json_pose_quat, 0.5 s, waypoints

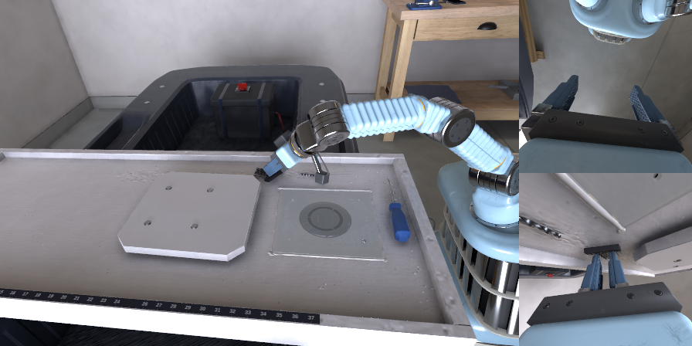R 238 -845 809, -35 -57 -74, 86 -52 0, 16. L 311 -32 961, 0 0 -100, 0 100 0, 94. Camera 925 -758 1298, -80 -14 -59, -13 99 -7
{"right": {"position": [0.238, -0.845, 0.809], "rotation": [0.176, 0.812, 0.459, -0.315], "gripper": 0.016}, "left": {"position": [0.311, -0.032, 0.961], "rotation": [0.001, 0.000, -1.000, -0.001], "gripper": 0.094}}

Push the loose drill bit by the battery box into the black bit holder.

{"right": {"position": [0.233, -0.809, 0.833], "rotation": [0.216, 0.757, 0.537, -0.301], "gripper": 0.013}, "left": {"rotation": [0.000, 0.000, -1.000, 0.000]}}
